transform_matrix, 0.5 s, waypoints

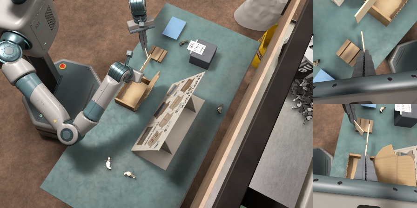R 608 -74 141, 14 53 -84, 97 -24 1, 2. L 583 110 91, 18 -26 -95, -84 -55 0, 2. Base. Camera 887 -830 1539, -10 40 -91, 97 25 1
right matrix: 0.199 0.970 0.142 0.608 0.812 -0.244 0.530 -0.074 0.549 0.010 -0.836 0.141; gripper: 0.002
left matrix: 0.521 -0.835 0.175 0.583 -0.794 -0.550 -0.260 0.110 0.313 -0.004 -0.950 0.091; gripper: 0.002
base: 0.000 0.000 0.000

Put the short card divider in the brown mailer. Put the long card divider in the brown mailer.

right matrix: 0.200 0.971 0.133 0.577 0.815 -0.241 0.527 -0.174 0.544 0.003 -0.839 0.094; gripper: 0.000
left matrix: 0.862 -0.333 0.381 0.551 -0.306 -0.943 -0.130 0.064 0.403 -0.004 -0.915 0.102; gripper: 0.000
